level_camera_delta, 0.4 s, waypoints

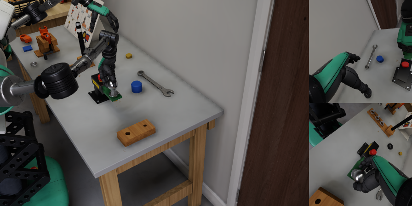R -225 783 1172, 26 91 -33, -57 42 71, 52, tips 15 13 124, 21 80 126, 4 80 125, -12 80 121, -27 82 110. L -268 644 1430, 0 100 0, -100 0 4, 96, tips 15 12 123, 21 -106 124, 4 -106 125, -13 -107 122, -28 -104 102. Base. Camera 946, -3 61 79, 100 4 0

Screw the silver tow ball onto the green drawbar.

R503500497501394500499t500500500i500500500m500500500r500500500l500500500 L500499500 B500500500
